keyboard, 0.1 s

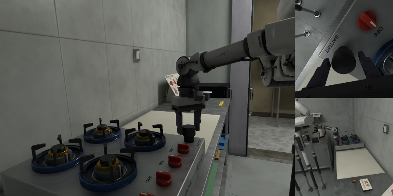R 136 235 642, -1 100 -1, -92 -1 -38, 62. Base. Camera 372, -1 18 98, 100 5 0

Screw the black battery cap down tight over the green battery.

-
